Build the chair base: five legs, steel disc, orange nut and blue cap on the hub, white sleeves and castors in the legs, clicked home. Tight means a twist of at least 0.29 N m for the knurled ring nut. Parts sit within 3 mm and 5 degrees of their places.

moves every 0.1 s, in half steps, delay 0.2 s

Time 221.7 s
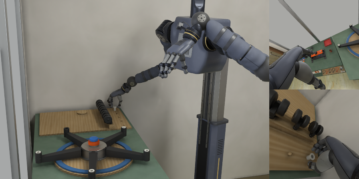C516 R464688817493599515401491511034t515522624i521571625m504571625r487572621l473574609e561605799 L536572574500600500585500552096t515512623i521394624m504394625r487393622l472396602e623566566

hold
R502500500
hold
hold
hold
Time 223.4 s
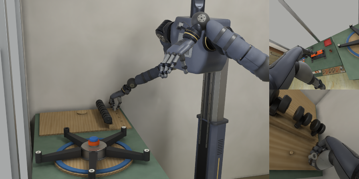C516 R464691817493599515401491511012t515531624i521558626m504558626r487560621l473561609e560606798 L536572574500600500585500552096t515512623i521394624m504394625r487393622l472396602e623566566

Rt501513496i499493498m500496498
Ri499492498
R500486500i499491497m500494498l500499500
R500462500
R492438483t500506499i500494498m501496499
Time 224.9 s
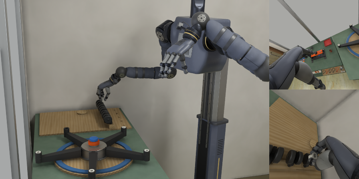C516 R447664781493599515401491511009t515533624i521557625m504557625r487552621l472554609e552618784 L536572574500600500585500552096t515512623i521394624m504394625r487393622l472396602e623566566

R439492383
R439494383t500509497i499493497
R441496384t500507498i499495498m500496498
R441500382
R441504382
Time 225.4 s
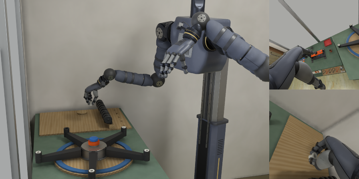C516 R431660749493599515401491511008t515534624i522557625m504557626r487552621l472554609e531627765 L536572574500600500585500552096t515512623i521394624m504394625r487393622l472396602e623566566

R441508382t501509497e429488422
R441514382t501510497e425478439
R442524386t501512496i500493498m501496498e420470449
R445534391e422462449
R456540414e435462455
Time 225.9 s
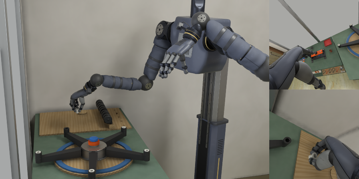C516 R414662713493599515401492511009t515533624i521557625m503557625r487552621l472554609e512626743 L536572574500600500585500552096t515512623i521394624m504394625r487393622l472396602e623565566

R473544446m500495498e462474463
R488536474
R498518491
Rt500509498i499494498
Rt500507498i499495498m501496498
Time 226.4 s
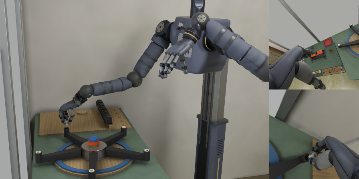C516 R404672693493599515401491511008t515534623i522557625m504557625r487552621l472554609e497618731 L536572574500600500585500552096t515512623i521394624m504394625r487393622l472396602e623566566

hold
hold
R498510501498500500500
R498520501
R498520501498500500500
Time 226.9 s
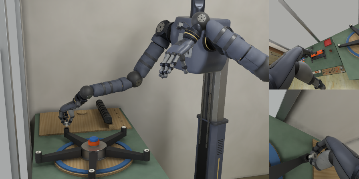C516 R404672693493599515401491511009t515533624i521557625m504557625r487552621l472554609e498618731 L536572574500600500585500552096t515512623i521394624m504394625r487393622l472396602e623566566

R500516500
hold
R500502498
Rt501510497i499495498
Ri499494498
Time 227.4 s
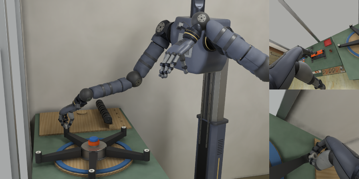C516 R404676693493599514401492511009t515533624i521557625m504557625r487552621l472554609e497617730 L536572574500600500585500552096t515512623i521394624m504394625r487393622l472396602e623566566

Rt501508498i499495499
Rt500503500i500498500m500499500
Rt500499500i501501500m500501500r500501500l500501500
Rt500498500i501502500m500502500r500503500l500503500
Rt500497500i500503500m500503500r500504500l500504500
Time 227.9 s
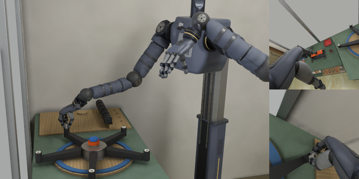C516 R404676693493599514401492511009t515533624i521557626m504558625r487552621l472554609e497617730 L536572574500600500585500552096t515512623i521394624m504394625r487393622l472396602e623566566

Rt500496500i500504500m500504500r500505500l500505500
Rt500489500i500513500m500513500r500513500l500513501
Rt500492500i500512500m500511500l499513501
Rr500512500l500510500
Rr500508500l500507499
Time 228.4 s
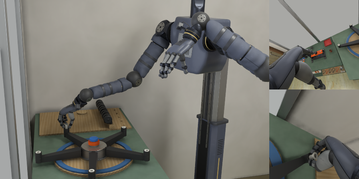C516 R404677693493599514401492511022t515527624i521564626m504565626r487560621l472562609e497617730 L536572574500600500585500552096t515512623i521394624m504394625r487393622l472396602e623566566

Rt500499500
hold
R500496500
R500480500
R504466501498500500500e499500518
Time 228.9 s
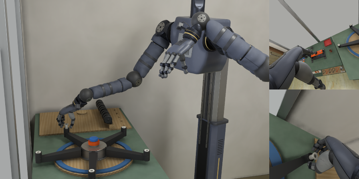C516 R404676693493599514401492511036t515522624i521572626m504572626r487573621l472574609e497617730 L536572574500600500585500552096t515512623i521394624m504394625r487393622l472396602e623566566

R516470502489500495500e507506529
R529484501480500491500
R529498499482500491500
R520506501487500493500
R510514501
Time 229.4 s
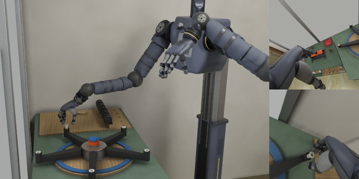C516 R406671693496600508401495511036t515521624i521572626m504572626r487573621l472574609e499619735 L536572574500600500585500552096t515512623i521394624m504394625r487393622l472396602e623565566

R504520499
R504530499
R504538499m500501500
R506544500
R508550500i500501500
